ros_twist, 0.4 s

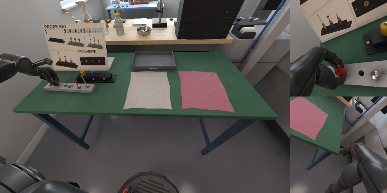R 374 -403 1014, 0 0 -100, 100 0 0, 96, tips 15 -12 123, 21 106 124, 4 106 125, -13 107 122, -28 104 102. L 450 712 867, 0 0 -100, -80 -60 0, 17, tips 15 -29 124, 24 -61 126, 6 -62 125, -9 -40 58, -21 -39 53. Base. Camera 132 26 1294, 62 22 -75, 29 -96 -4

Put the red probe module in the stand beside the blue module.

right_twist: {linear: {x: 0.000, y: 0.000, z: 0.000}, angular: {x: 0.00, y: 0.00, z: 0.00}}
right_gripper: {position: 0.096}
right_thumb: {thumb_x: 0.000, thumb_y: 0.000, thumb_z: 0.000}
right_index: {index_x: 0.000, index_y: 0.000, index_z: 0.000}
right_middle: {middle_x: 0.000, middle_y: 0.000, middle_z: 0.000}
right_ring: {ring_x: 0.000, ring_y: 0.000, ring_z: 0.000}
right_little: {little_x: 0.000, little_y: 0.000, little_z: 0.000}
left_twist: {linear: {x: 0.011, y: -0.019, z: 0.132}, angular: {x: 0.00, y: 0.00, z: 0.01}}
left_gripper: {position: 0.003}
left_thumb: {thumb_x: 0.000, thumb_y: 0.000, thumb_z: 0.000}
left_index: {index_x: 0.000, index_y: 0.000, index_z: 0.000}
left_middle: {middle_x: 0.000, middle_y: 0.000, middle_z: 0.000}
left_ring: {ring_x: -0.002, ring_y: -0.004, ring_z: -0.004}
left_little: {little_x: -0.001, little_y: -0.003, little_z: -0.002}
cmd_vel: {linear: {x: 0.000, y: 0.000}, angular: {z: 0.000}}
